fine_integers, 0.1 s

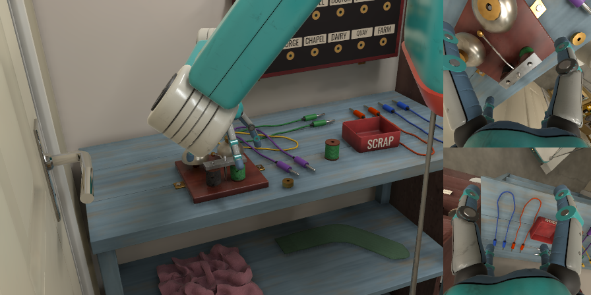R 483 14 981, 0 0 -100, 0 100 0, 126, tips 0 -73 123, 72 0 123, 0 72 123, -72 0 123. L 254 505 888, -1 -1 -100, 52 -86 0, 126, tips 0 73 123, 95 0 109, 0 -72 123, -93 0 111. Base. Camera -566 302 1324, 86 22 -45, 22 -97 -5
48291,1432,98094,-10,-31407,0,12610,0,-7256,12322,7237,0,12328,0,7237,12328,-7237,0,12328,25409,50500,88755,30226,8435,-109,12610,0,7312,12302,9527,0,10906,0,-7206,12316,-9290,0,11147,0,0,0

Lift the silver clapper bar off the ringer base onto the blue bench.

48290,1431,98093,-11,-31412,0,12610,0,-7253,12323,7235,0,12329,0,7235,12329,-7235,0,12329,25358,50566,87447,30235,8441,-105,11047,0,6088,12305,9552,0,10893,0,-6034,12319,-9576,0,10864,-24,0,3
